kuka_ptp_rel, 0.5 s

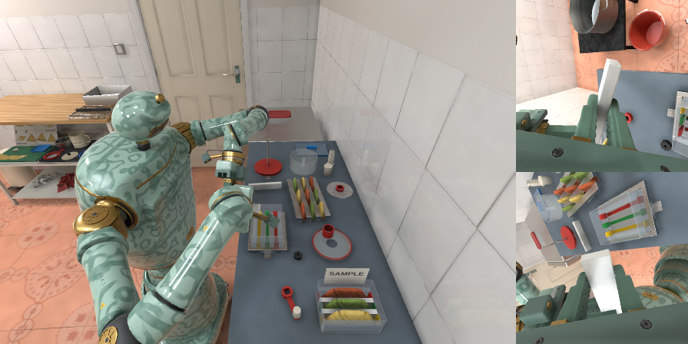R joints 95 50 -61 114 -87 87 42, 424 -89 272, -3 71 -70, 0 -70 -71, 31. L joints 108 26 -75 121 -99 68 -109, 357 -71 263, 2 -70 -72, 17 71 -69, 13. Torso joints 295. Base. Camera 574 -596 790, -18 78 -59, 98 20 -4

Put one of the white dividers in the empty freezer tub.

R: PTP_REL {A1 -0.08, A2 0.01, A3 0.01, A4 -0.21, A5 0.18, A6 0.11, A7 -0.33}
R: GRIP(46.1)
L: PTP_REL {A1 0.01, A2 0.03, A3 0.03, A4 -0.14, A5 0.12, A6 0.05, A7 -0.20}
L: GRIP(8.6)
